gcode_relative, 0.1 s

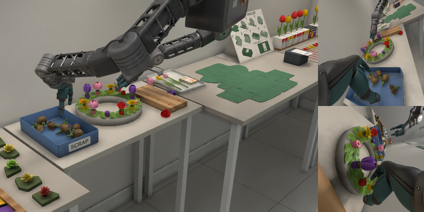R 449 -68 72, 64 -9 -77, 13 99 0, 33, tips 15 14 124, 15 80 126, 6 44 74, -10 40 66. L 418 399 166, 0 -1 -100, -32 95 -1, 48, tips 15 -4 124, 15 -89 125, 6 -44 74, -10 -41 66. Base. Camera -508 1560 866, 38 -82 -43, -90 -44 4

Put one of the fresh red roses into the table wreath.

T1 G91 G1 X-0.5 Y0.3 Z-0.8 A0.0 B0.0 C0.0 S33.4
T2 G91 G1 X0.0 Y0.0 Z0.0 A0.0 B0.0 C0.0 S47.6
